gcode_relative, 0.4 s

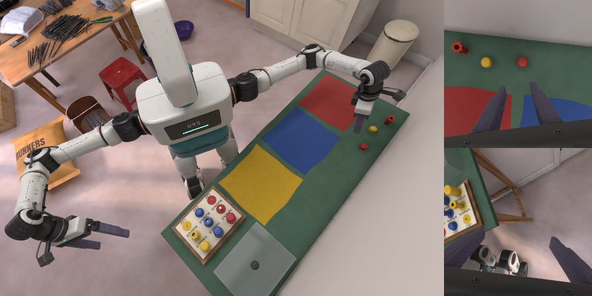R 410 -396 910, 20 35 -92, -6 -93 -37, 128. L 314 615 889, 17 16 -97, 67 -74 0, 46. Base. Camera 624 16 1702, -45 6 -89, 32 94 -10

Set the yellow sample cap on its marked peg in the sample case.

T2 G91 G1 X-6.7 Y81.8 Z-14.8 A-0.2 B-0.3 C6.4 S46.2
